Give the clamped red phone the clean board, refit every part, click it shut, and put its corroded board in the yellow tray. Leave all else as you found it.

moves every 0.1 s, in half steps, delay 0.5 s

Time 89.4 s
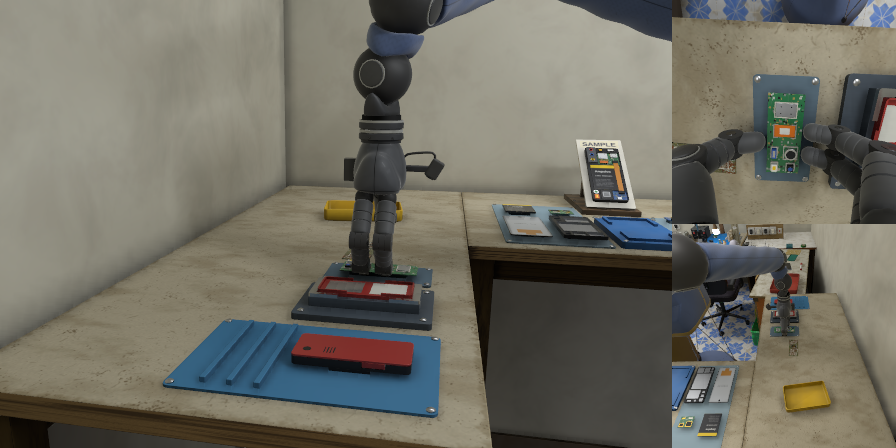C513 R515563438500600500478500402042t500467659i515531660m485532660e586440512

Rt500506500i500495500m500495500
Ri500495500m500495500
Rt500500499i500499500m500499500
Rt500501498i500498498m500498498
Rt500502498i500497498m500498498
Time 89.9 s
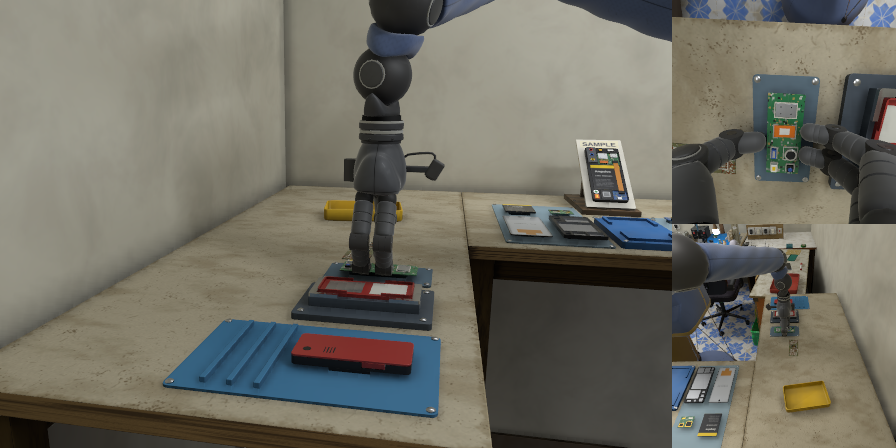C513 R515563438500600500478500402038t500468659i515527660m485528660e586440512

Rt500504499i500496499m500497499
Ri500497499
hold
hold
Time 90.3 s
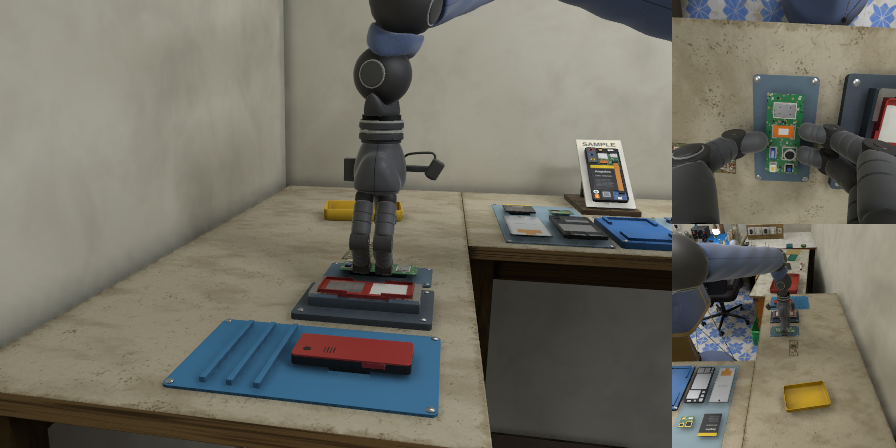C513 R515563438500600500478500402034t500469659i515526661m485526661e586440512

R501494497
R501488497
R502478495
R499470489
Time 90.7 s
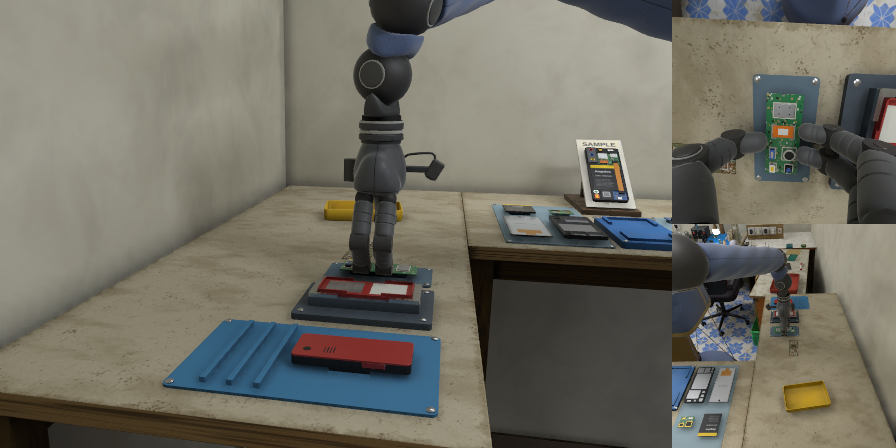C513 R515563438500600500478500402034t500469659i515526660m485526660e586440512

R495464471500498500500
R489464450e478478469
R485476429e463480456
R482488418e450490449
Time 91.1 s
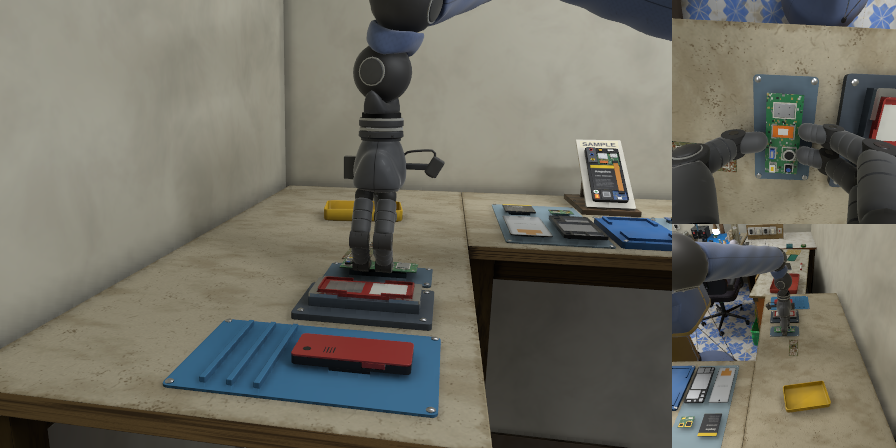C513 R515562438500600500478500402034t500469659i515526660m485526660e586439512

R480498418e449498451
R484498426500498500500e454500456
R488500439e462502463
R491502451e471504472
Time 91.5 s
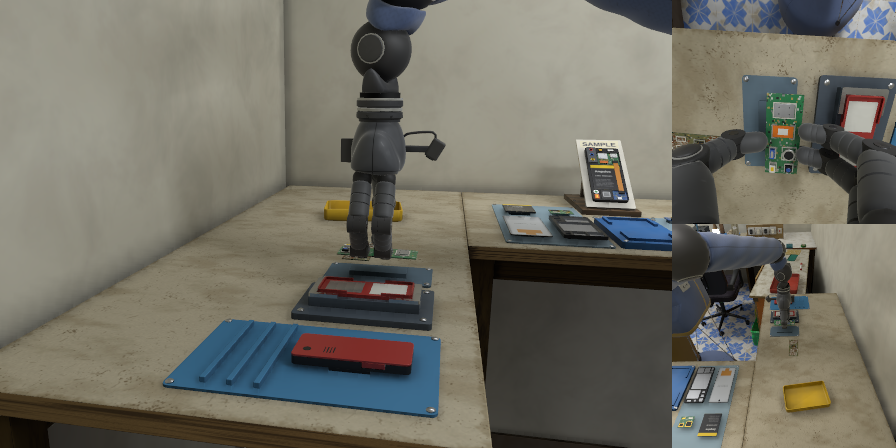C513 R513555430500600500479500402034t500469659i515526660m485526660e585436508

R494506465
R496506478
R499506489
R501504497
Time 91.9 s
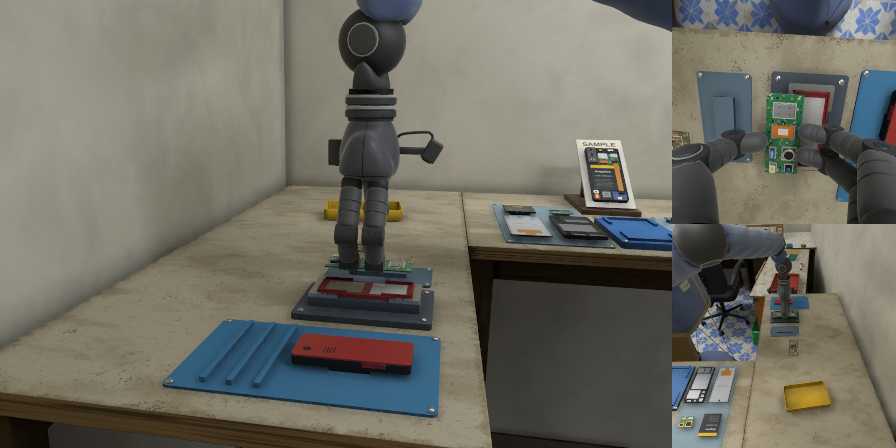C513 R509555414500600500480501402034t500469659i515526660m485526660e574433496

R502502499
hold
hold
hold
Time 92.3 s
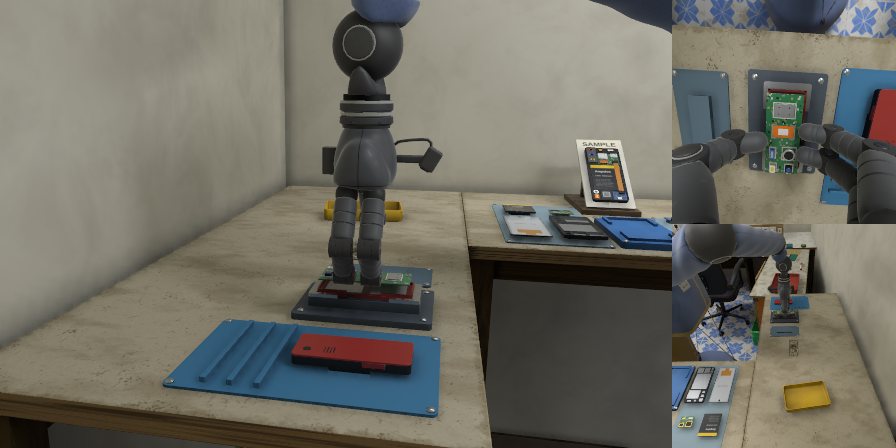C513 R508557407500600500480500402034t500469659i515526660m485526660e569434491

hold
hold
hold
R501498497496500506500
R502500495494500510500
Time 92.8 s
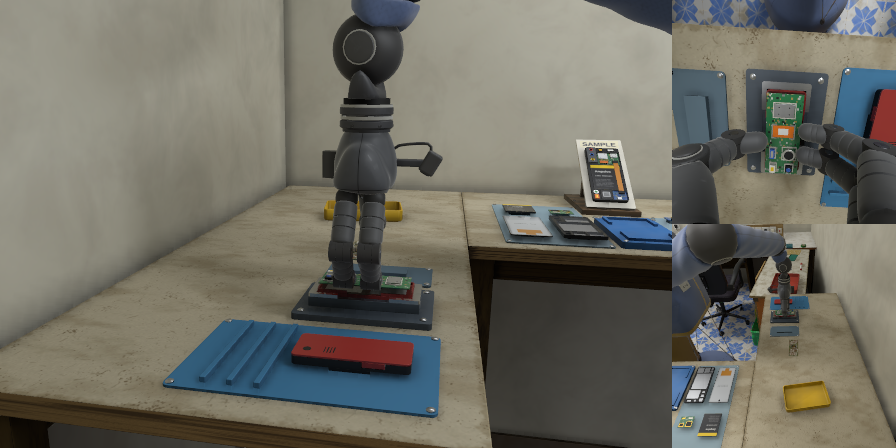C513 R508557407500600500480500402034t500469659i515526660m485526660e569434491

R503502496495500507500
R504502498497500504500
hold
R503498496498500501500
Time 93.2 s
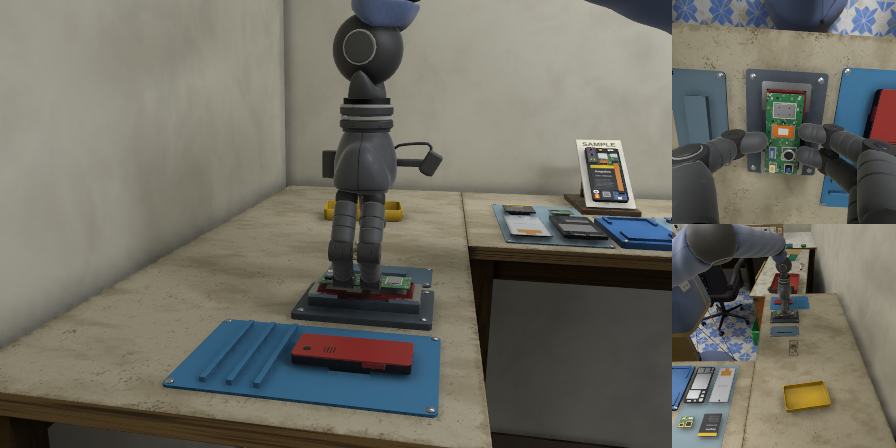C513 R508557407500600500480500402034t500469659i515526660m485526660e569434491

R503500496496500497500
R502500499497500495500
hold
R502498499
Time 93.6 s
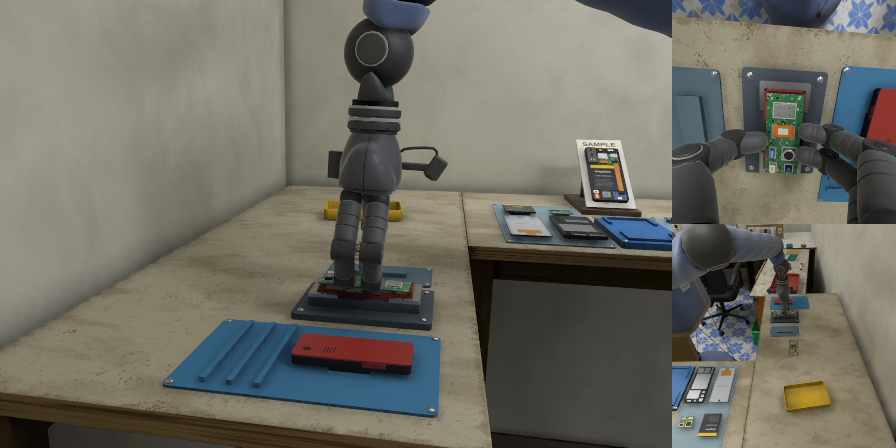C513 R508558407495600496480496402034t500469659i515526660m485526660e571436495

R502500499
hold
hold
hold
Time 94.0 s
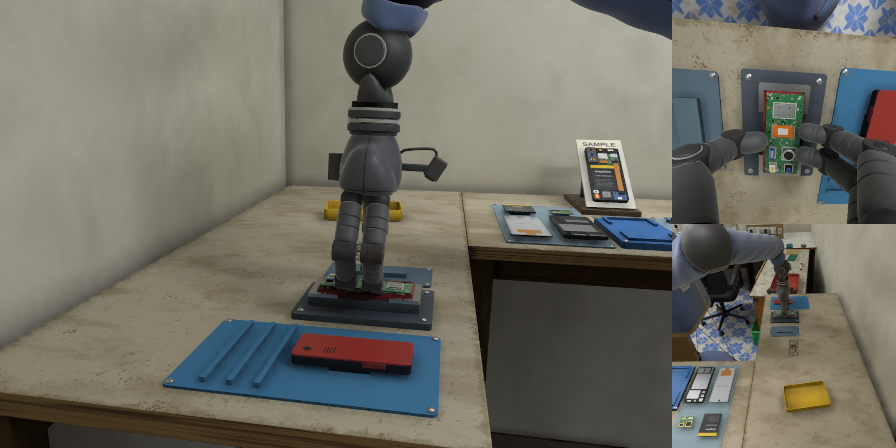C513 R508559407497600495480494402034t500469659i515526660m485526660e571437496

hold
hold
hold
Rt500502499i500498499m500499500
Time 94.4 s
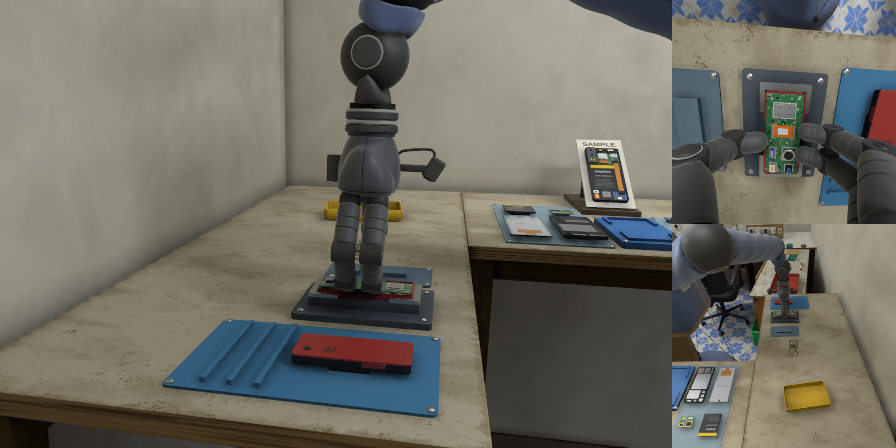C513 R508559407498600495480494402034t500469659i515526660m485526660e571438496

Rt500500501i500499500m500499500
Rt500498500i500502500m500502500
R502496499t500497500i500503500m500503500
Rt500496500i500505500m500505500
Rt500498500
Ri500503500m500503500
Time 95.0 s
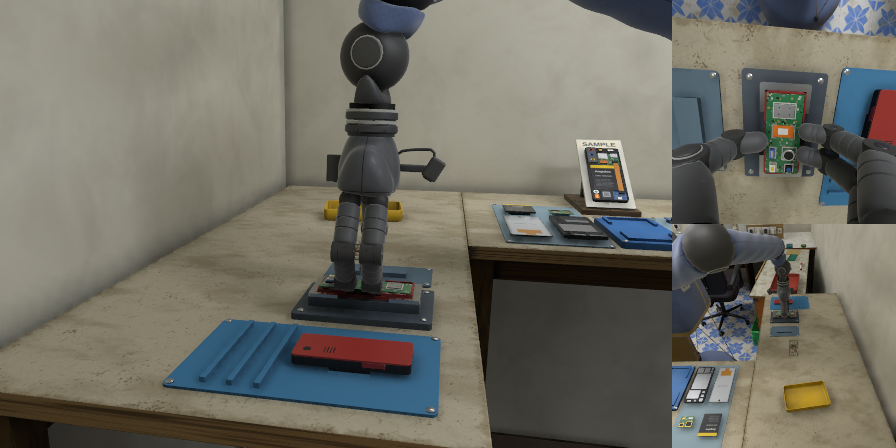C513 R508559407498600495480494402034t500469659i515526660m485526660e571438496

Rt500501500
hold
Rt500501499
Rt500501499
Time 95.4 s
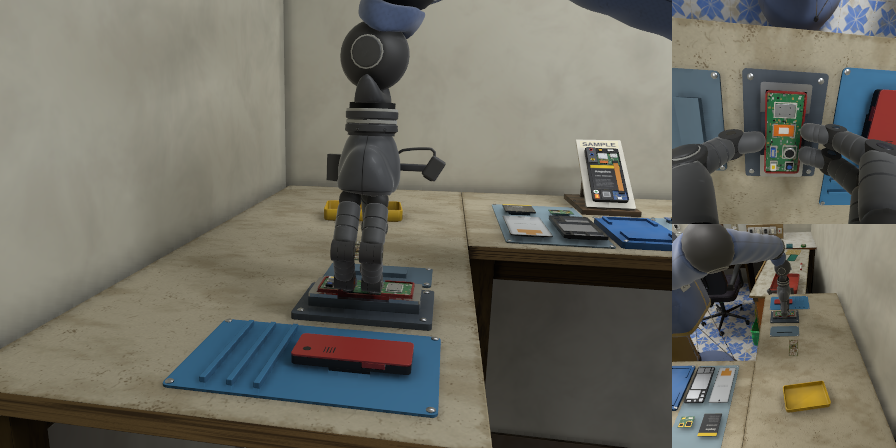C513 R508559407497600495480494402041t500466659i515529660m485529661e571437496

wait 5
R501492497t500497500i500503499m500503499
R502486495
R499484485
R497486470i500501500m500501500e488490479
R493488450502500499500
R490492429504500498500
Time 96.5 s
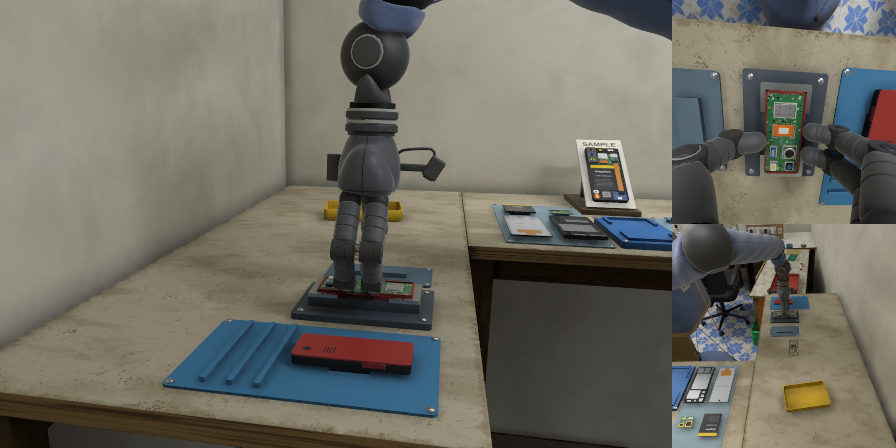C513 R508559407498600495480494402042t500467658i515531661m485531661e571437496

R487496415505500497500
R485498410e447494419
R486498413504500498500
R490498420504500500500
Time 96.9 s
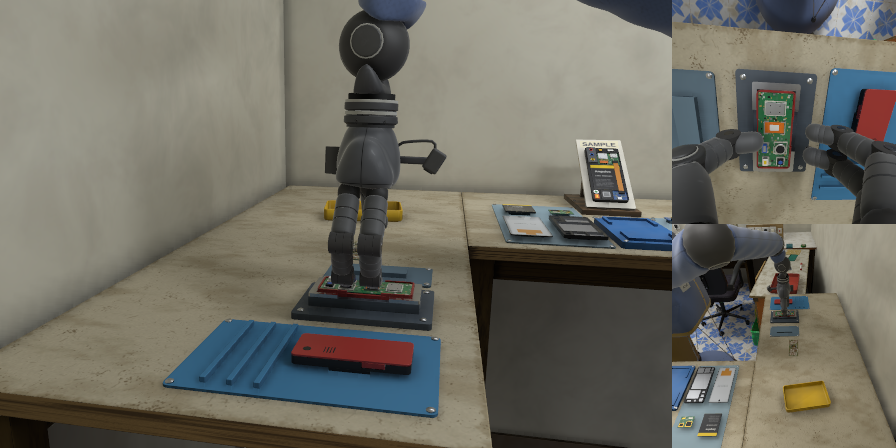C513 R508556403498600495480494402047t500464658i515534660m485534660e570436494

R492506435
R492512448500500500500
R495514467
R498514483e488508484
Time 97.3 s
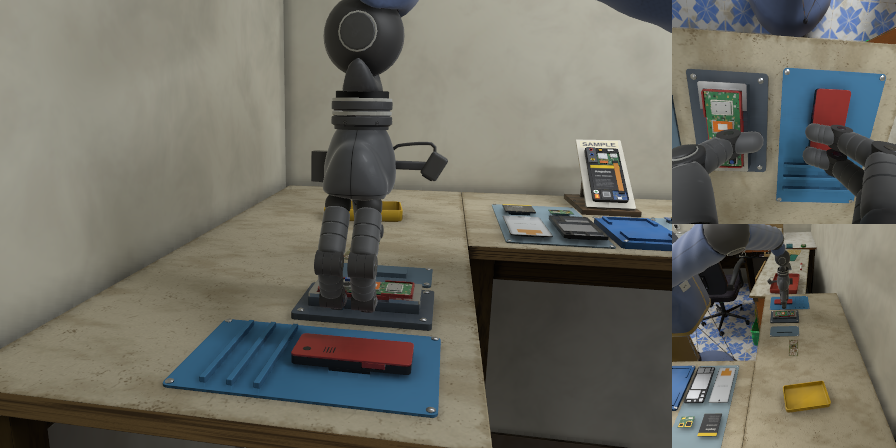C513 R505556383500600498480498402047t500464658i515534660m485534660e558433474

R501512493e495504494
R501506497e496508500
hold
hold
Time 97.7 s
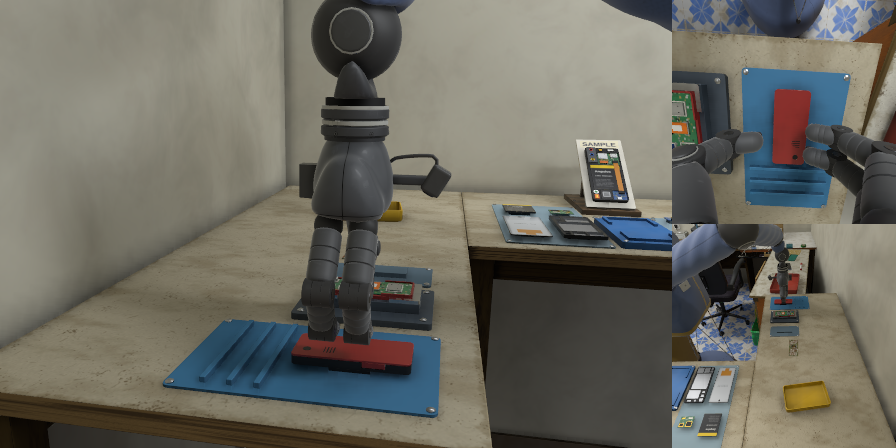C513 R503558372500600500480500402047t500464658i515534660m485534660e552434465

hold
hold
hold
hold
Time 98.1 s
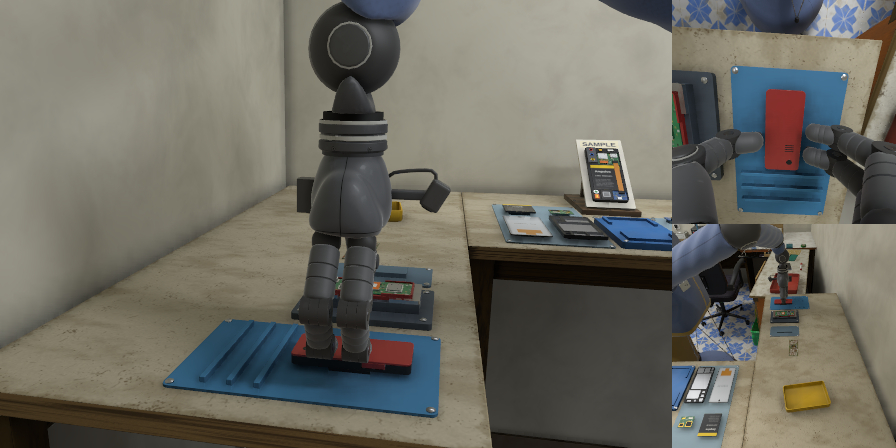C513 R503560371500600500480500402047t500464658i515534660m485534660e551435463

R502500499
R501504497
R501504497
R501504497
R502504499502498499500
R502504499
hold
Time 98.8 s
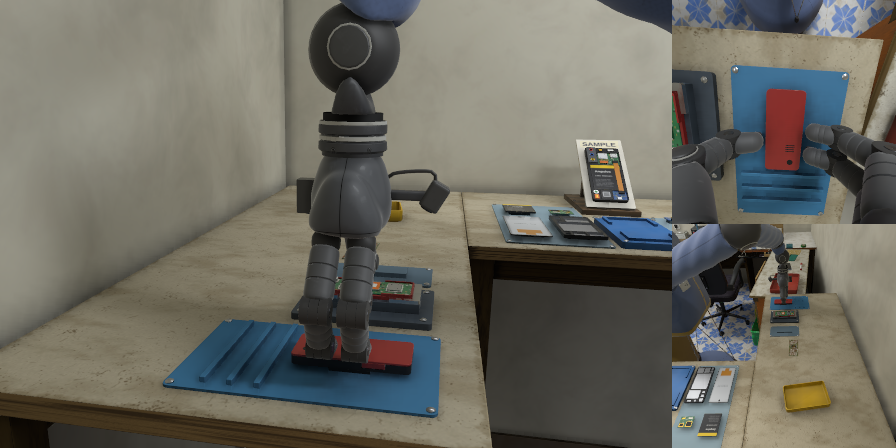C513 R503561371500600499480499402047t500464658i515534660m485534660e551436463

hold
R501498497
hold
Rt500503500i500496500m500496500
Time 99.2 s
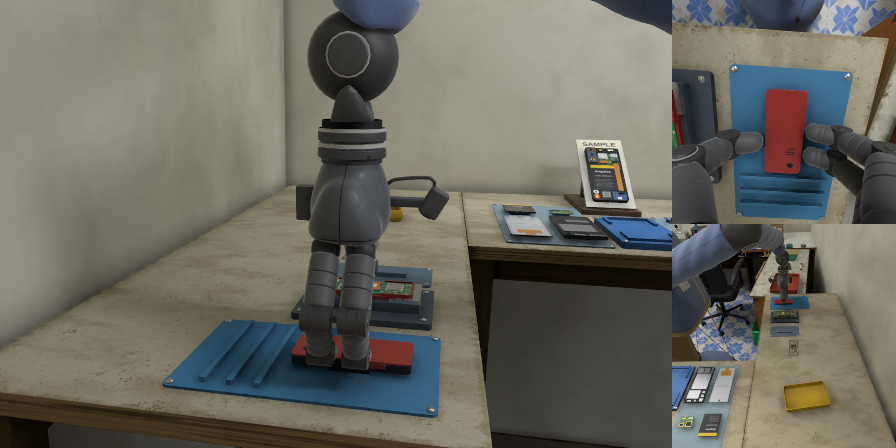C513 R503562371500600500481500402047t500464658i515534660m485534660e550436463

Rt500504500i500495500m500495500
hold
Rt500506500i500495500m500495500
Rt500501500i500500501m500499500
Rt500503499i500498499m500498499
Rt500506497i500496498m500496498
Rt500508496i500494497m500494497
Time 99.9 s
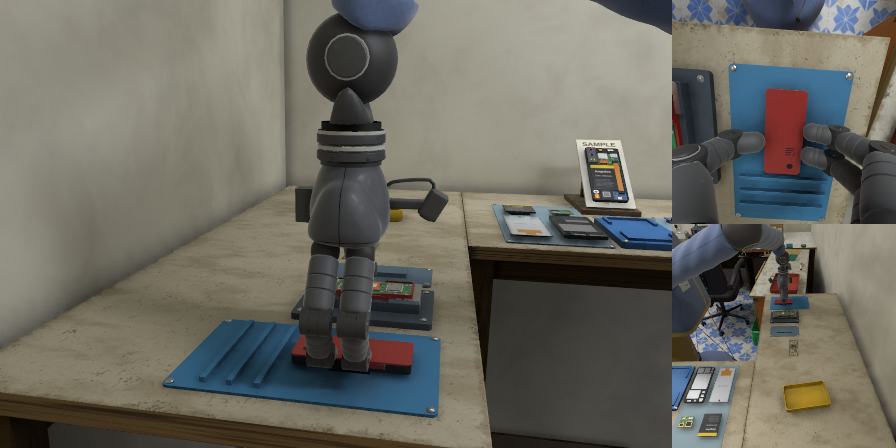C513 R503562371500600500481500402041t500467658i515530660m485530660e550436462

Rt500508497
Ri500493498m500493498
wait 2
R501494497
R502488499
R503476501
R504464509
R507460532
R510466557e535482549
R514478578e542488564
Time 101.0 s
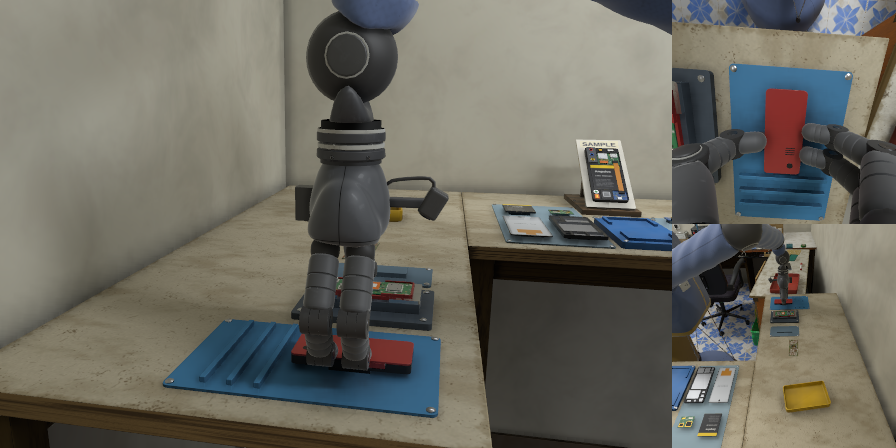C513 R503562371500600500481500402039t500468659i515530660m485530660e550436462

R516490588e543498570
R516498588e541506569
R514498582502502499500e539506561
R511498568e533506549
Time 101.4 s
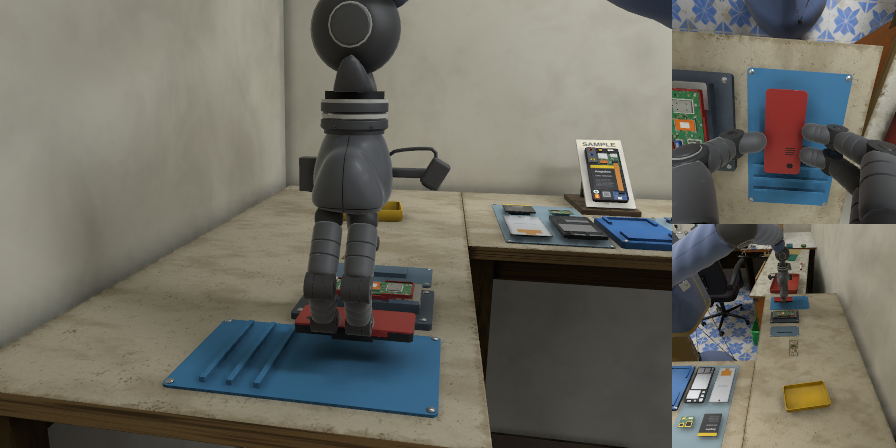C513 R504555376500600500481500402039t500468659i515530660m485530660e553433466

R509498551e526506539
R507500537e519506529
R505504524e511506517
R503506512
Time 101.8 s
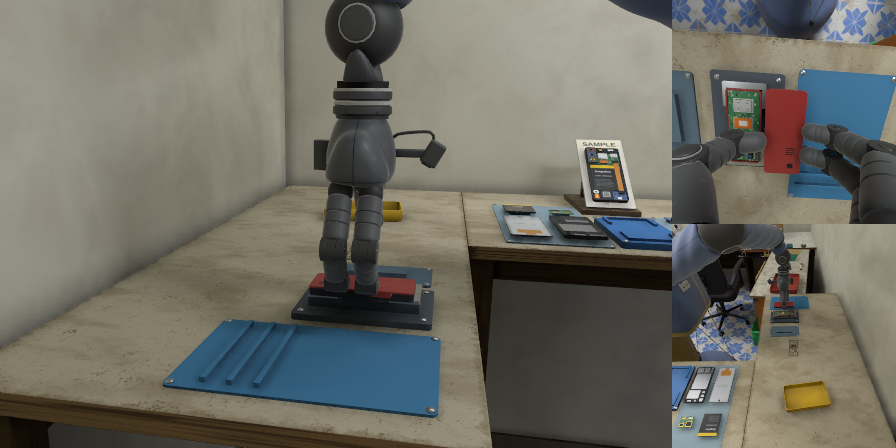C513 R506553395500600500481500402039t500468659i515530660m485530660e563431481

R503504501
hold
R501498497
hold
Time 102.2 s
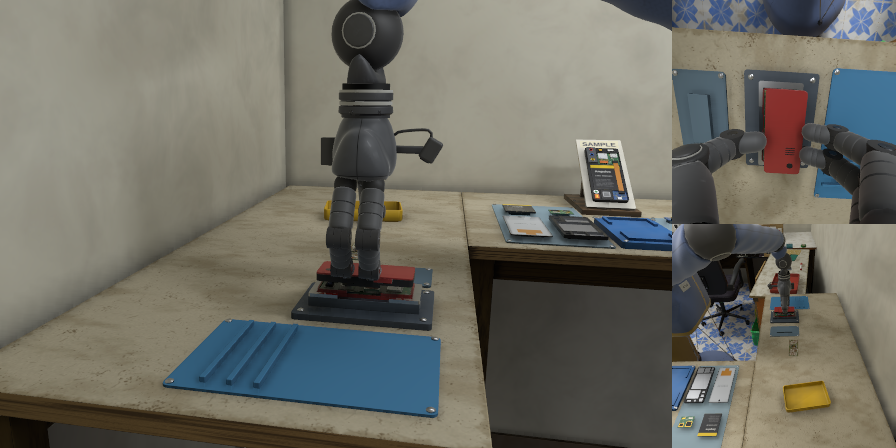C513 R508554406500600500480500402039t500468659i515530660m485530660e569432490

hold
hold
hold
hold
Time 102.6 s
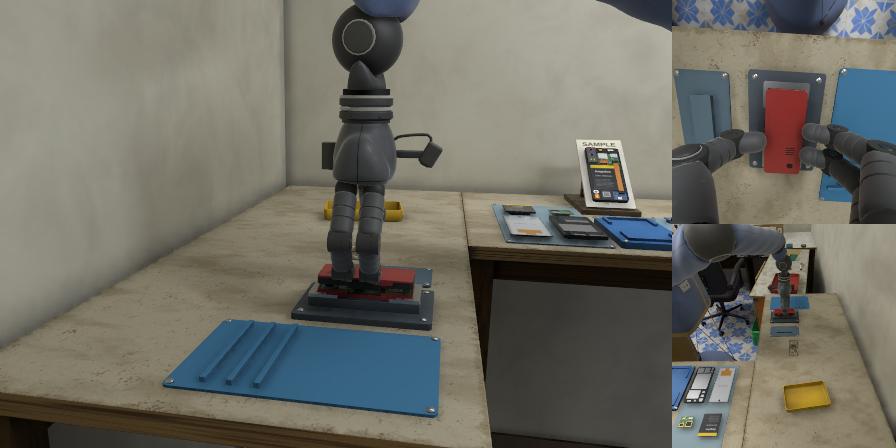C513 R508555407500600500480501402039t500468659i515530660m485530660e569433490

R501500497
R501504497
R502504499
R502502499
R501500497
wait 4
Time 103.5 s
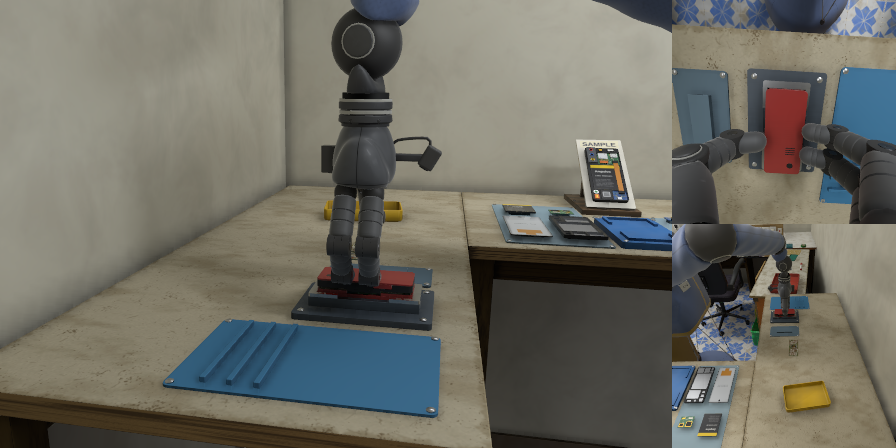C513 R508556407500600501480501402039t500468659i515530660m485530660e569433491

hold
hold
Rt500504499i500496499m500497499
Rt500499500i500499500m500499500
Rt500498500i500502500m500502500
Rt500497500i500503500m500503500
Rt500497500i500504500m500504500
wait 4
R502496499
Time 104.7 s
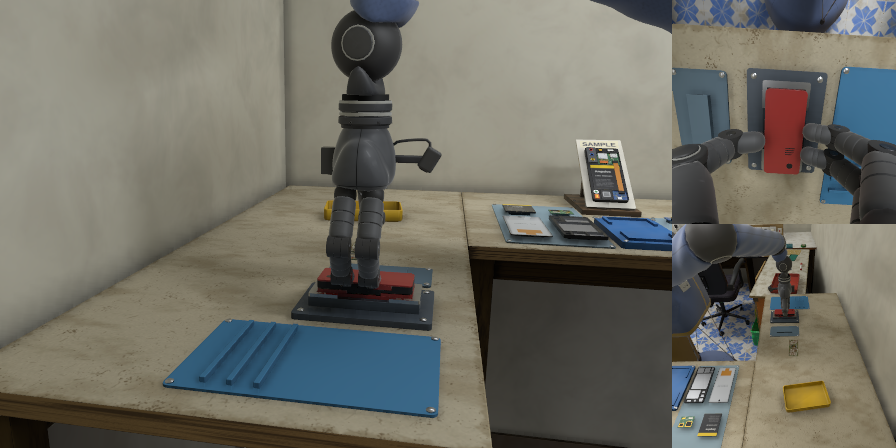C513 R508556407500600500480501402044t500465659i515532661m485532660e569433490

R504492498
R507490496t500501500
R507492496498500501500
hold
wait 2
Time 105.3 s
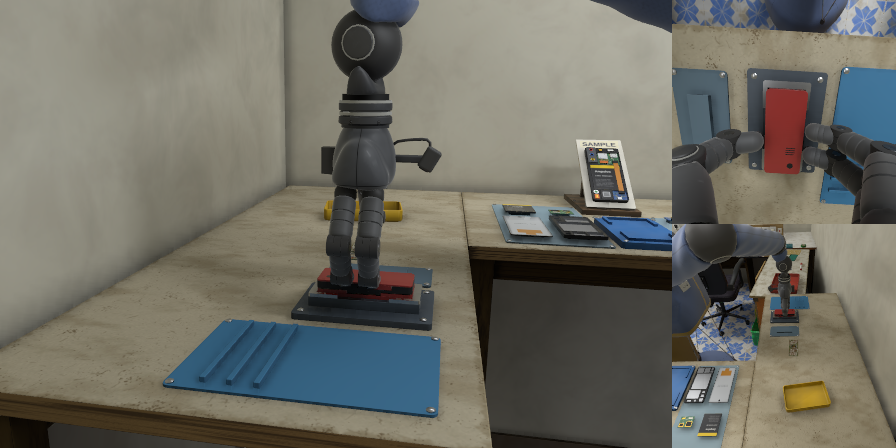C513 R508556407500600500480501402047t500465659i515534661m485534660e569433490

Rt500506500i500494500m500495500
Rt500509500
Rt500506500m500495500
Rt500504500i500495500m500495500
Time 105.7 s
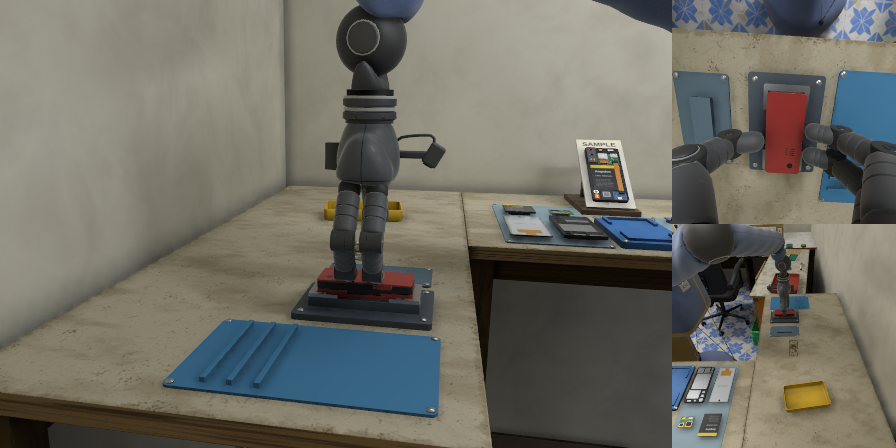C513 R509555407500600499480499402046t500465659i515534661m485534660e570433492

Rt500499499i500498499m500498499
Rt500506496i500493497m500493497
Rt500500499i500498499m500498499
Rt500506498i500493498m500493498
Rt500498502i500501501m500501501
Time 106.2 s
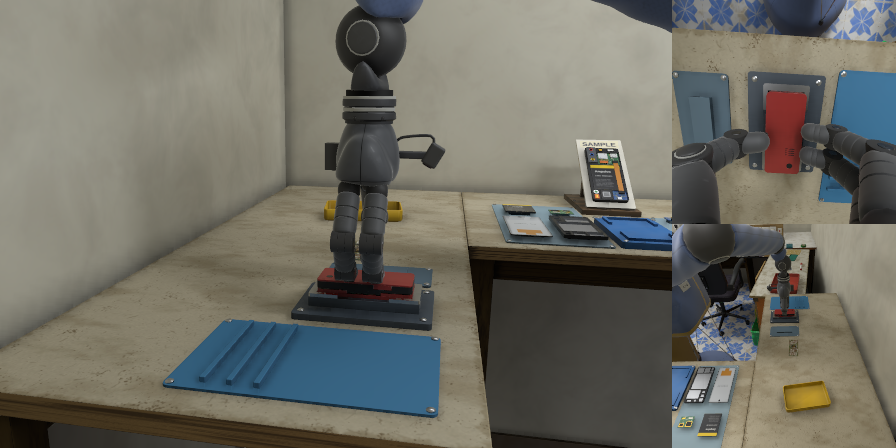C513 R509555407500600500480500402033t500473659i515528660m485529660e570433492

Rt500502500i500497500m500497500
Rt500497502i500503502m500503502
hold
Ri500503501m500502501
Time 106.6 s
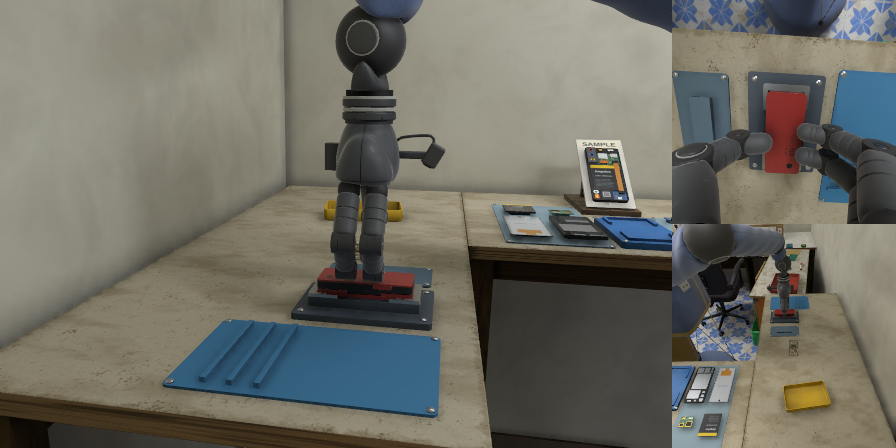C513 R509555407500600500480500402025t500476656i515523659m485524658e570433492

hold
R501500497
R501502497
R502504499
R502504499
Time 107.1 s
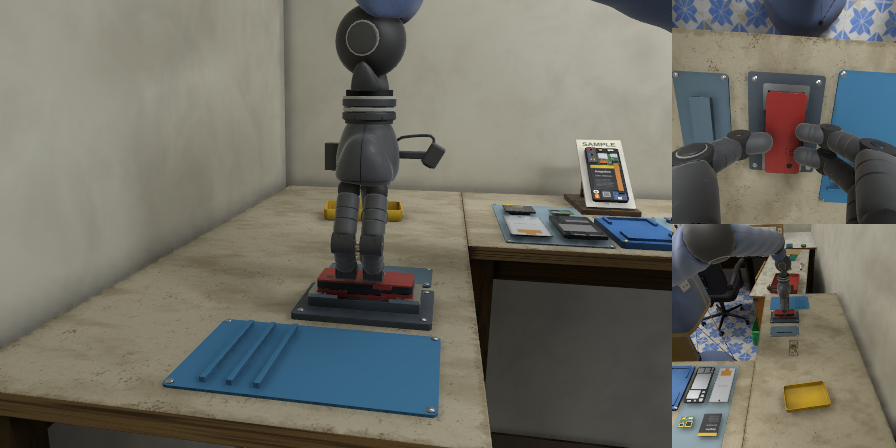C513 R509555407500600500480500402026t500475658i515523660m485524660e570433492

R502508499
R501516497
R501522497
R502528499m500501501
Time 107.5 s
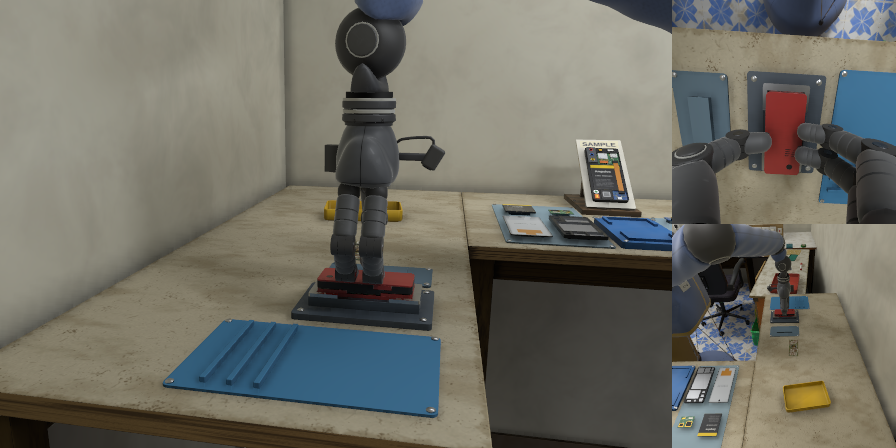C513 R509556407500600500480500402028t500474659i515525660m485524660e570434492

R502530499t500501502m500501502
Rt500501502i500501502
Rt500504501i500499501m500499501
Rt500507499i500496500m500496500
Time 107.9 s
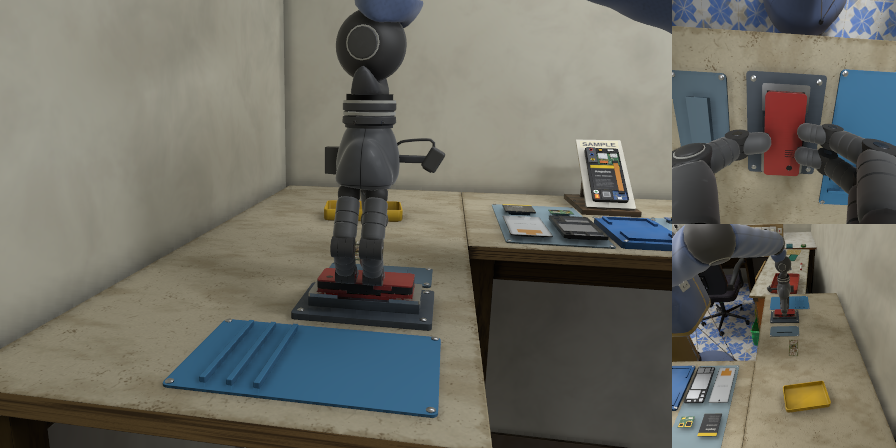C513 R509556407500600499480499402028t500473657i515524659m485524659e569434492

Rt500511498i500493499m500493499
R502522499t500510498i500494499m500494499
R502512499t500502501i500499501m500500501
R504502503502500499500t500492504i500505504m500506504e501496497
R504492503t500489504i500507504m500508504
R503484501t500488504i500508504m500508504
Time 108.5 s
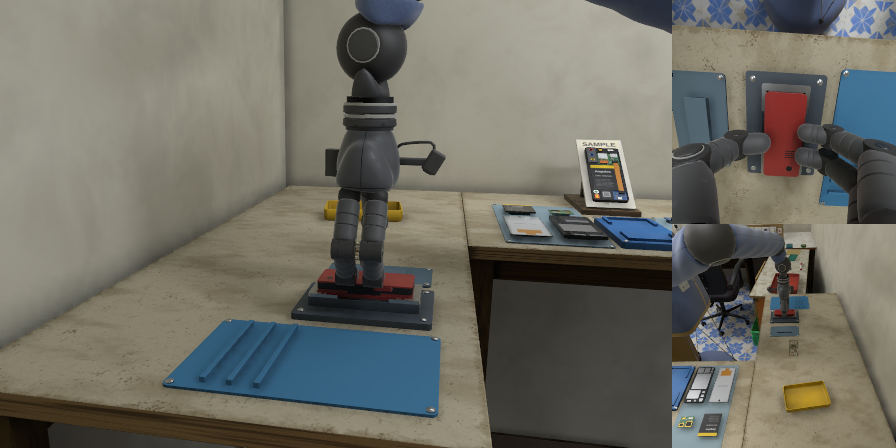C513 R509557407500600499480499402029t500473656i515524658m485524658e569435492

R501480497t500491503i500507503m500507503
R503482496t500497501i500502501m500502501
R503488496t500501500
Rm500499499
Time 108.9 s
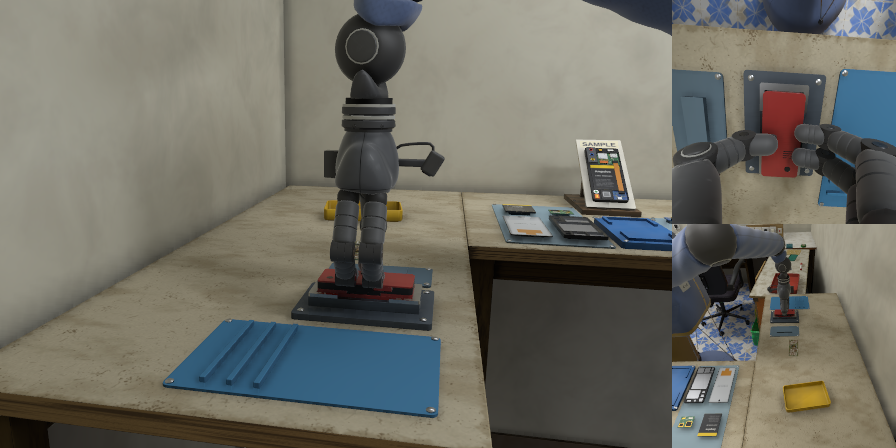C513 R508557407500600499480499402019t500480655i515522657m485521657e569435492

Ri500499499
hold
hold
R503494514t500508500i500495500m500492500
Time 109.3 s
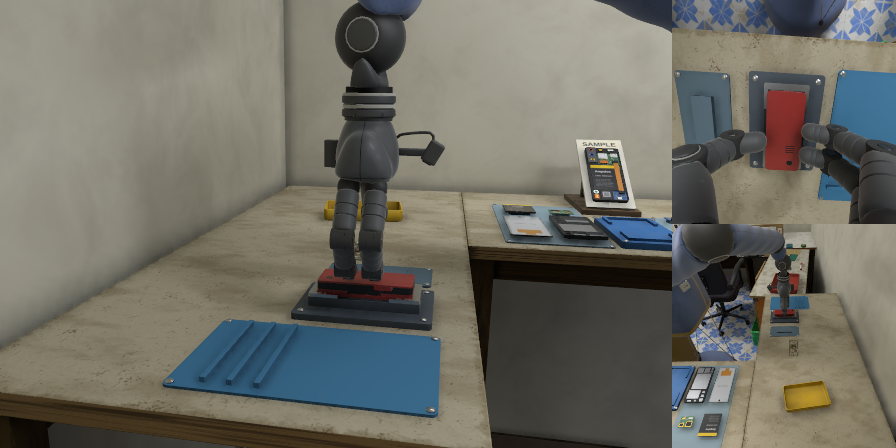C513 R509554407500600500480500402039t500468659i515529661m485529661e571432491

R503492534t500501500i500499500m500499500
R504492558t500505497i500495498m500496498e532502538
R506496575t500501500i500497500m500497500e541504547
R506496589t500503500i500495500m500495500e549508554
R506498595e551514555
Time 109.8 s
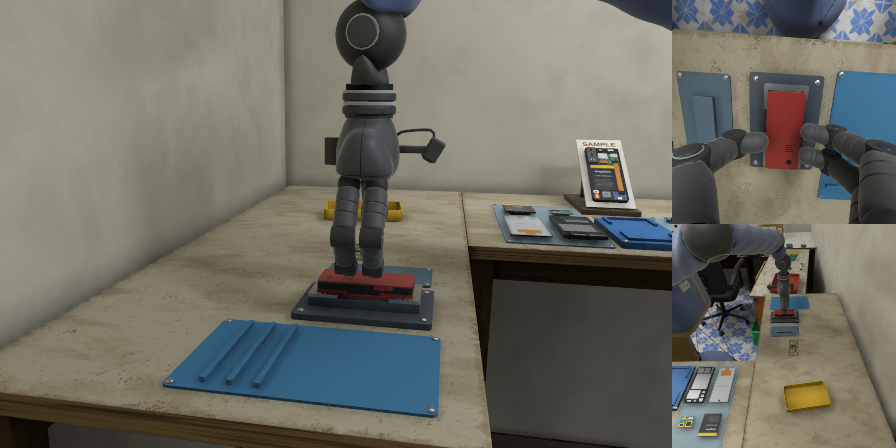C513 R509554407500600500480500402035t500470659i515528660m485528660e571432492

R506496598t500503500i500496500m500496500e552512552
R506498599t500503500i500497500e552514550
R507498597e550514547
R506500595t500503498i500497499m500497499e548516543
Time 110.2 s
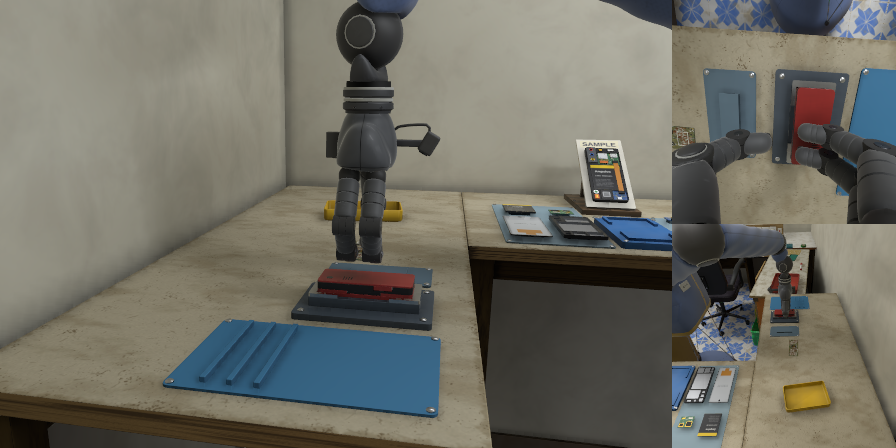C513 R509553419500600500480500402027t500475657i515524659m485524659e577432499

R506508590t500510495i500491496m500490496e542520540
R505520582t500501500i500499500m500499500e533524535
R505530560t500505499i500495499m500496499
R503536538t500496504i500504503m500505503
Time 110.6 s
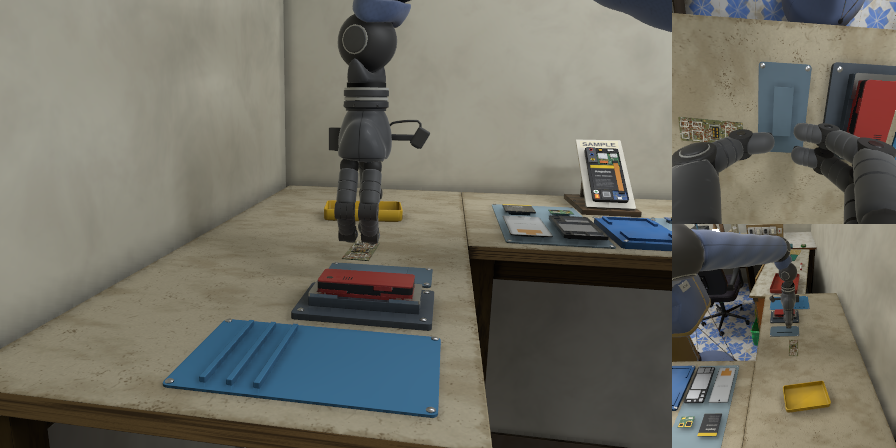C513 R510553444500600499480499402019t500478658i515519660m485519660e592435513

R502534517t500497502m500504502
R501524506
R502512499
R502506499i500501500
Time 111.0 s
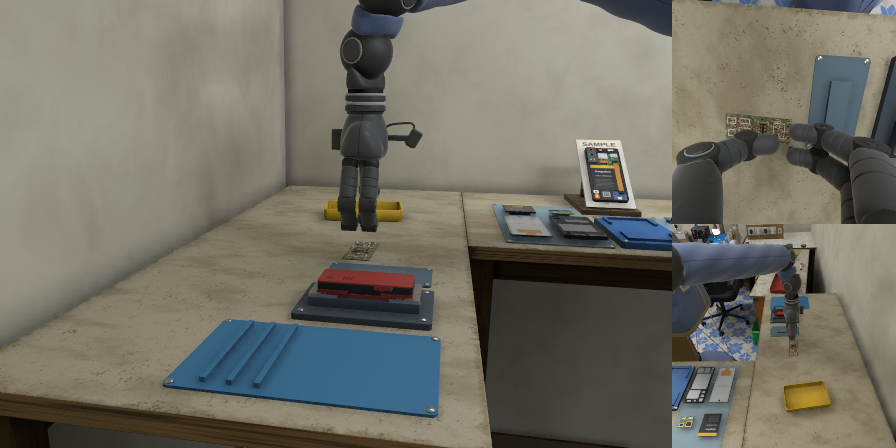C513 R510555461500600499480499402007t500484655i515514657m485513658e598438520

R501502497
hold
hold
hold
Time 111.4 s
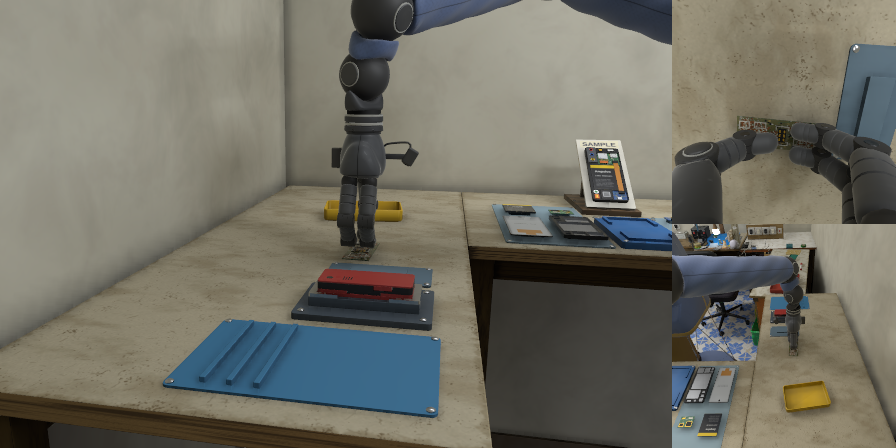C513 R510563467500600500480500402014t500481658i515517660m485517660e599443523

hold
hold
hold
R502500499500502500500
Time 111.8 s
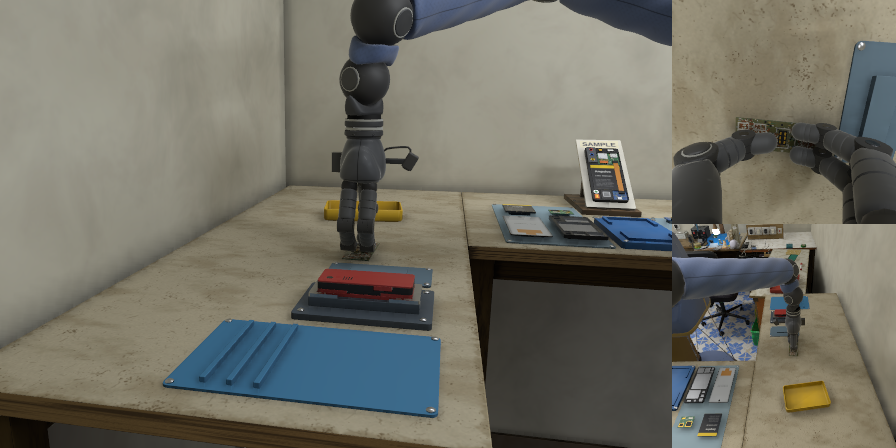C513 R510564467500600500480500402015t500480658i515518660m485518660e599443523

R503502501500504500500
R503504501500506500500
R502504499
R501500497500502500500
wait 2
Rt500505500i500495500m500495500
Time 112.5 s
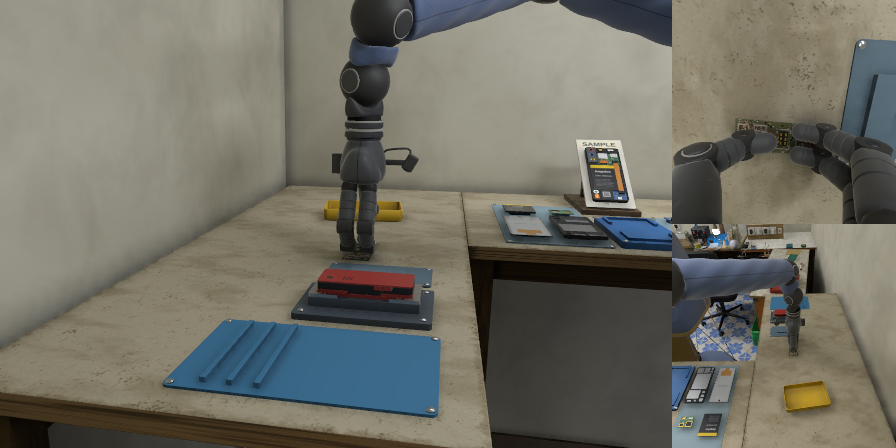C513 R510565468500600500478500402015t500480658i515518660m485518660e599444523

hold
Ri500495500m500495500
Rt500500499i500499499m500499499
Rt500503497i500497497m500497498
Rt500506496i500495496m500495497
Rt500507496i500494497
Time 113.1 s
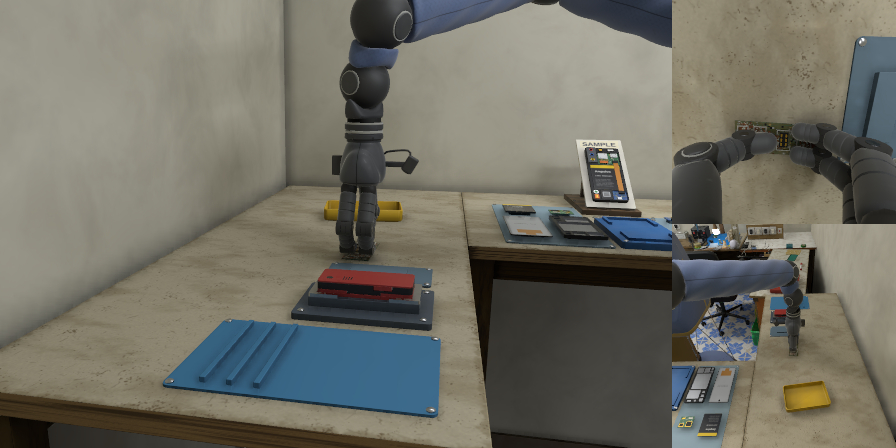C513 R510565468500600500476500403014t500481658i515518660m485517660e599444523

Rt500508496
Rm500494497
hold
hold
